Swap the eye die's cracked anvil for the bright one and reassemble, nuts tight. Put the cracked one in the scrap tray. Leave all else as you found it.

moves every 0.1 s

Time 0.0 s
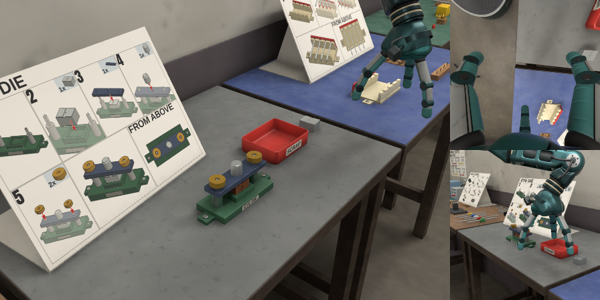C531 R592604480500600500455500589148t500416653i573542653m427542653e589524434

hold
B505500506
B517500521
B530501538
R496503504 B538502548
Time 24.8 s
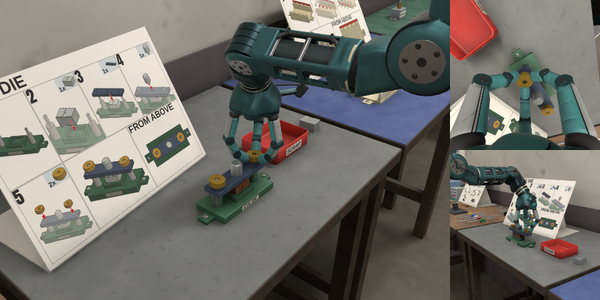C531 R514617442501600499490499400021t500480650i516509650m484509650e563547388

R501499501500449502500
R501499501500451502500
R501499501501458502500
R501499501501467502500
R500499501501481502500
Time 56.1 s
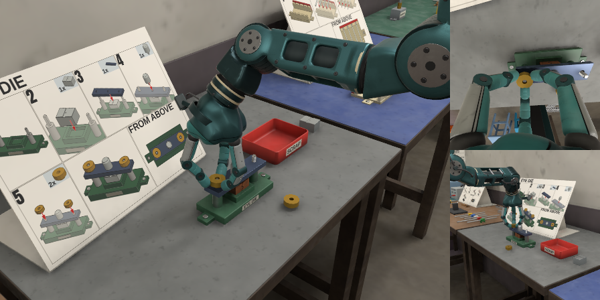C531 R497617421500600500595500531023t500479651i517510650m483510650e566548387

R500499500500463500500t500523488i473484482m526485483
R500499500500453500500
R500499500499449500500t500523487i472484480m528484481
R500499500499448499500t500527485i468481476m531482477
R500499500500449499500t500530482i465480471m534480472
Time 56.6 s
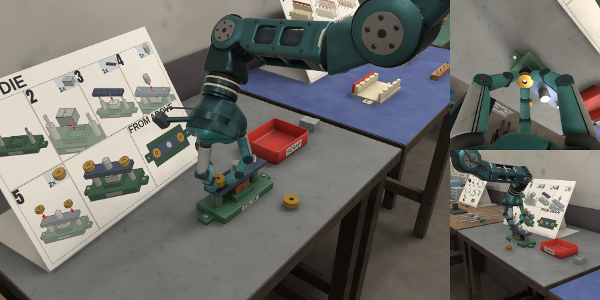C531 R497617421500600500535500594022t500480651i517510650m483510650e554542397

R500499500500449500500t500531480i464479469m536479470
R500499500499449500500
R500499500500449500500
R500499500500449500500
R500499500500448499500
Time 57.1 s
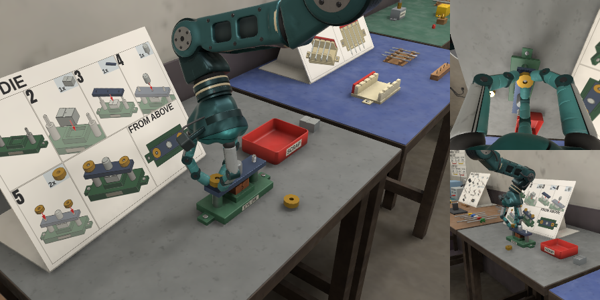C531 R497617421499600500443499582022t500481650i517510650m483510650e538530404

R500499500500448499500t500528483i466480472m533481473
R500498500500448500500i465479472m534480473
R500498500500449500500t500530481i464479469m535479470
R500499500500449500500
R500499500500449500500i464478469
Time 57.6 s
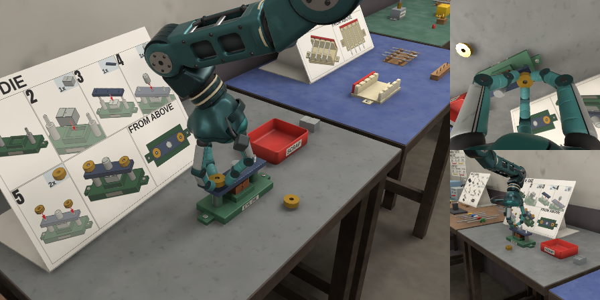C531 R497617421499600499400499499022t500481650i517510650m483510650e532528398

R500499500501449500500
R500499499501449500500
R501499499501449500500
R501499500500449500500
R501499500500448500500
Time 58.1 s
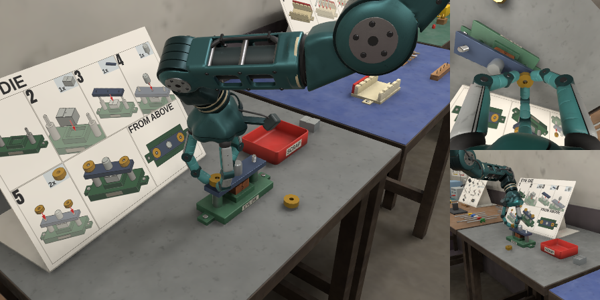C531 R497617421500600499444499417022t500481650i517510650m483510650e545540387

R501499500501448500500
R501499500501449501500
R501499500500449501500
R501499500500449501500
R501499500500449501500
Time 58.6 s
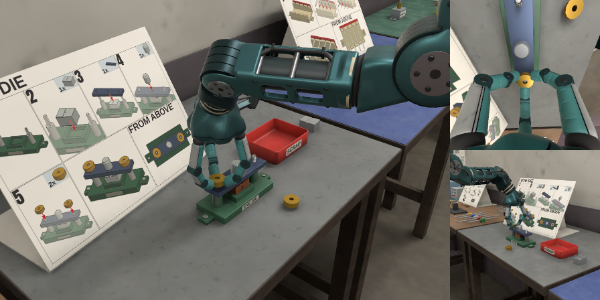C531 R497617421501600500536500407022t500481650i517510650m483510650e562548382

R501499500500451501500
R501499500500459501500
R501499500499468501500
R501499500499481501500
hold
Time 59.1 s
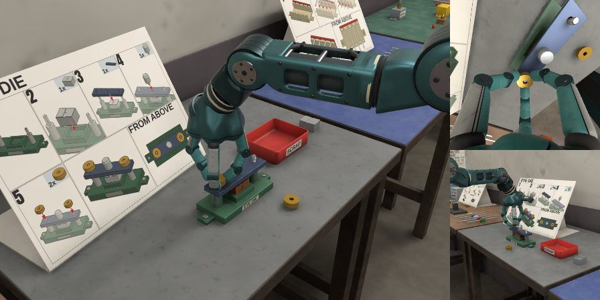C531 R497617421500600501582500443022t500481650i516510650m483510650e569549381

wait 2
R501498500t500517491i478487486m522487486
R501497500t500502499i497498499m503499499
R501497500499502500500t500499500i501500500m499500500
R501496500499505500500t500499500i501501500m499500500
R500496500500514500500t500499499i501501499m500500499
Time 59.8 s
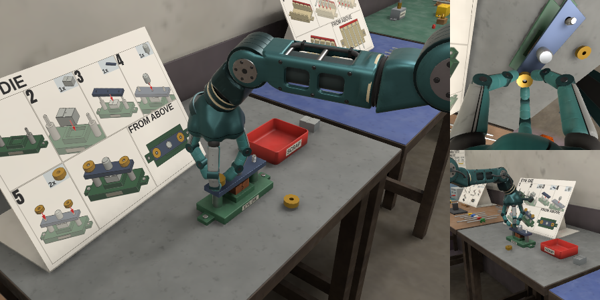C531 R497616421500600500580500440027t500478651i518511651m481511651e569549381

R500497500500524500500t500498499i502501499m499500499
R500499499499535500500t500497500i502501500m499501499
R500500499499544500500i502501500
R499500500500549500500t500499500
R499500500501551500500t500498501i503502501m497501501
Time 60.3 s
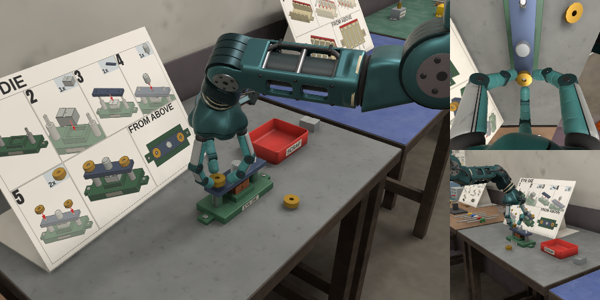C531 R497615421500600499524499403031t500475651i520512650m479512650e563548381

R499500500500552499500t500497502i504502502m497502502
R499500500500552499500t500496502i504502502m496502502
R499500499500552500500i503502501
R500500499500551500500
R500500500499551499500t500499500m499501500
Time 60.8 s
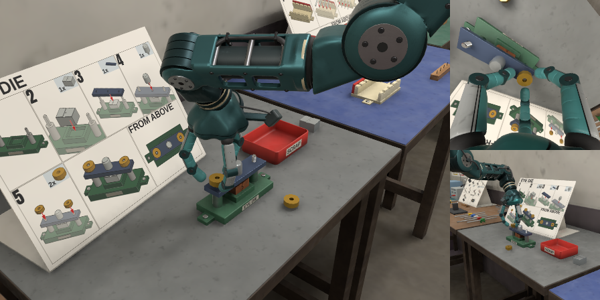C531 R497615421499600501433500426040t500471652i525514652m476514652e546540387

R500500501499551499500
R500499501499552500500
R500499500499552500500
R500500500500552500500
R500500501500551500500
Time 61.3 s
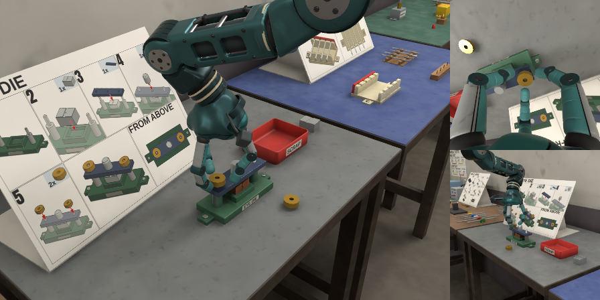C531 R497615421500600501401500514041t500471652i525515652m475515652e533530397

R500499501499551500500
R500499501499552500500
R501500501500552500500
R501501500500551500500
R501500500500551501500
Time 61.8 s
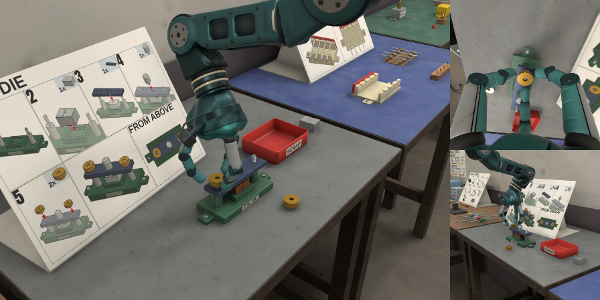C531 R497615421501600500456500590042t500471652i525515652m475515652e539531403

R501500500500551501500
R501501500500551501500
R500501500500552501500
R500502500500552500500
R501502500500551500500
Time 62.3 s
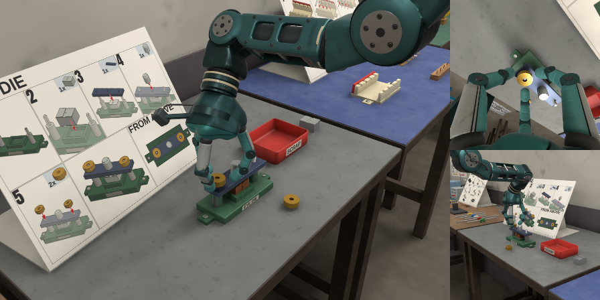C531 R497615421501600500549500587042t500471652i525515652m475515652e555542397

R501502500500551501500
R500502499501550501500
R500502499501543500500
R500502500501533500500
R500502500501519501500
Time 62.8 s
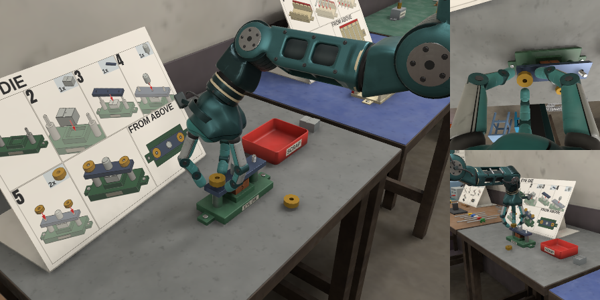C531 R497616421500600500598500522042t500471652i525515652m475515652e566548387

hold
hold
hold
Rt500502500i498499500m501499500
R500500500500499499500t500508500i494496500m506496500
R500500500500498499500t500506500i495497500m505497500
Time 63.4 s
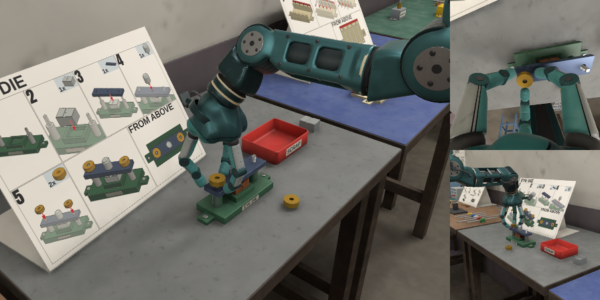C531 R497617421500600500599500517038t500473652i524514652m476514652e567548386

R500500501500496500500t500509496i488493495m512493495
R500500501500486500500t500502500i499499500m501499500
R501500500500475500500t500499501i500500501m502499501
R500499500500463500500t500511496i487492494m512493495
R500500500499453500500t500525487i471483480m529483480
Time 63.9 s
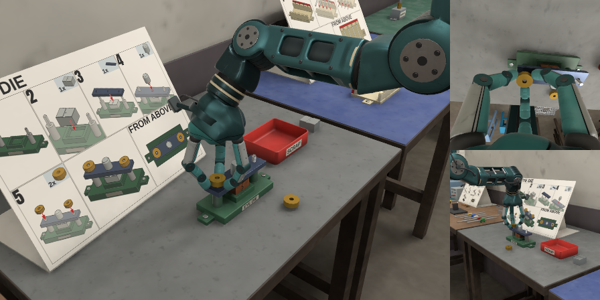C531 R497617421500600501586499551026t500478652i518511652m483510652e563547390

R500500501499449500500t500534477i461477465m538478466
R500499500500449500500t500533479i462478467m536479468
R500499500500449500500t500532479
R500498500500449499500t500531480i463479468
R500498500500449499500
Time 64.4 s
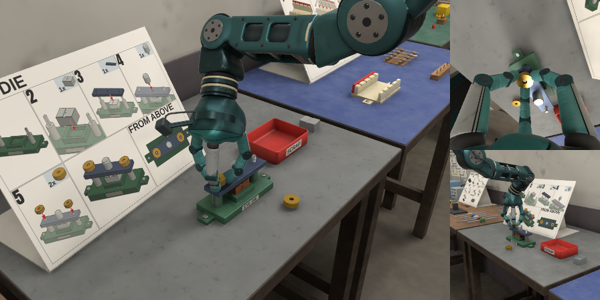C531 R497617421500600501508499600022t500480651i517510651m484509650e548538401

R500499500500449499500
R500499500500449500500
R500498500500449500500
R500498500500449499500
R500499500500449499500
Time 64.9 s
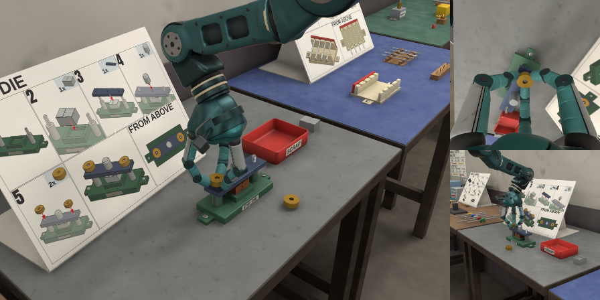C531 R497617422500600500422500563022t500480651i517510651m484509650e533527403

R500499499500449500500
R501499499500449500500
R501499499500449500500
R501499499501449500500
R501499499501449500500
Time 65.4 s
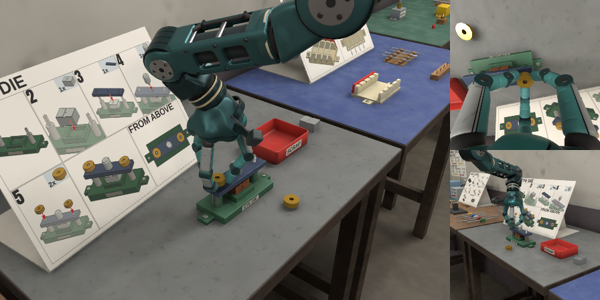C531 R497617421500600499404500472022t500480651i517510651m484509650e536533393

R501499499501449500500
R501499499500449500500
R501499499500448500500
R501499500500448501500
R502499500500449501500
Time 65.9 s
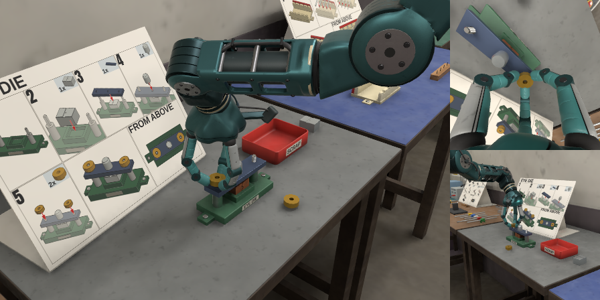C531 R496617421501600499468500405022t500481651i517510651m484509650e551543384

R502498500500449501500
R502497500500449501500
R502497500500449502500
R501496500500451502500
R501497500500459502500
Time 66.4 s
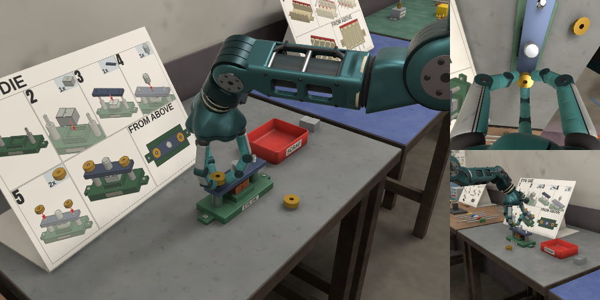C531 R497616421501600500559499419021t500481651i517510650m484509650e566549381

R500497501500468502500
R500498501500481501500
hold
hold
hold
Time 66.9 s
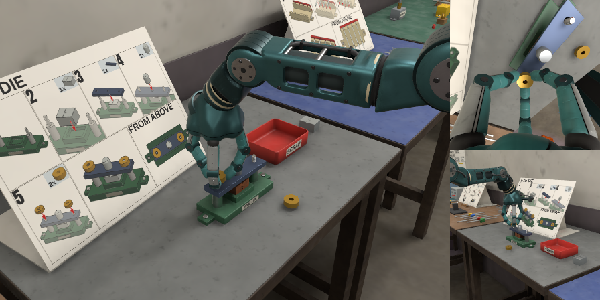C531 R497615421501600501581500441021t500481650i517510650m484509650e569549381

R503490498499501501500
R508483495499503501500
R521491485499507501500
R532504476499511501500
R536516472500514500500
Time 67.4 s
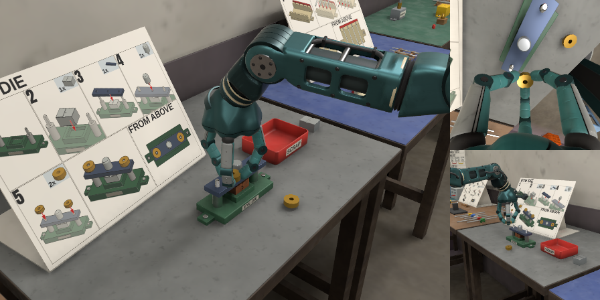C531 R505613416500600500575500434021t500481650i517510650m484509650e578551376

R532523474500515500500
R521527482500513500500
R511526491499510500500
R503517497
R501506499500502499500
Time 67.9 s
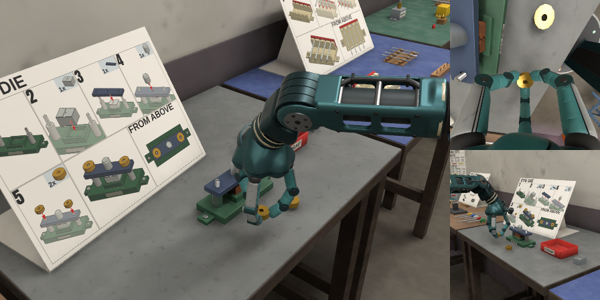C531 R515625407500600500560500420021t500481650i517510650m484509650e587551372

hold
R500499500500500500500t500530481i462479467m536480469
Ri462479467m536480469
Ri462479467m536481469
R500501500i462479467m536481469
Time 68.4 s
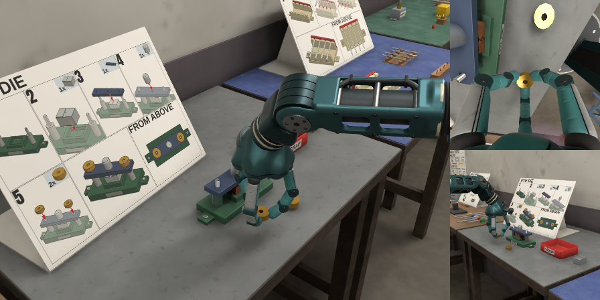C531 R515625407500600500559500420021t500481651i517510650m484509650e586551373

R500510500i462479467m536481469
R500519500i462479467m536481469
R500518500i462479467m536481469
R500512500i462479467m536481469
R500506500i462479467m536481469
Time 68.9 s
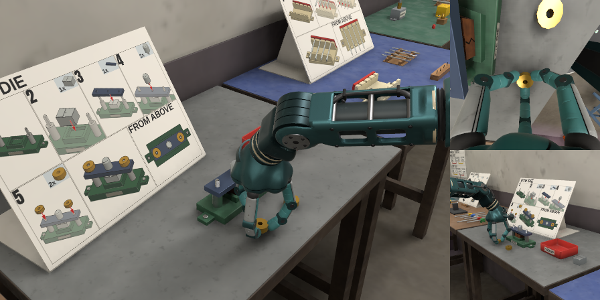C531 R515632407500600500560500420021t500481651i517510650m484509650e584551373

Ri462479467m536481469
Ri462479467m536481469
R501500499i462479467m536481469
Rt500523487i469483478m529485479
R500500500t500508497i488494495m511494495
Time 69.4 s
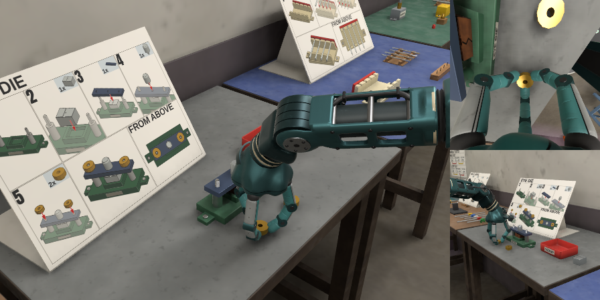C531 R515632407500600500560500420021t500481651i517510651m484509650e584551373

Rt500499500i500500501m500500501
Rt500499500i501500500m499500500
Rt500499499i501501499m499501499
Rt500498499i501501499m499501499
R500499500t500494500i505503500m495503500
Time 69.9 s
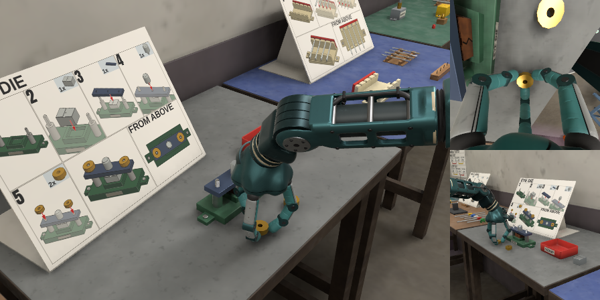C531 R515632407500600500560500420027t500477651i519511651m482511650e584551373

R500497500t500492501i507504501m492504501
R500494500500501500500
R500484500500503500500t500497501m496503501
R499473501500505500500t500499501m498501501
R497463505500507500500
